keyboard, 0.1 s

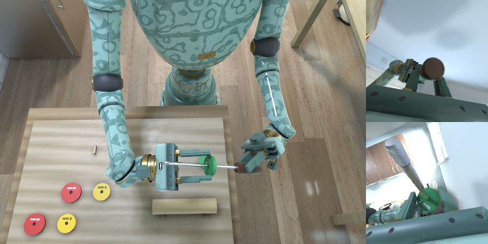R 59 629 164, 98 -19 0, 2 11 -99, 48. L 168 709 181, -68 -34 -65, 59 -78 -21, 29. Base. Camera 914, 0 91 40, 100 0 0

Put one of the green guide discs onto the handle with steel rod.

R> d16 f11 w2 x10 L> x29
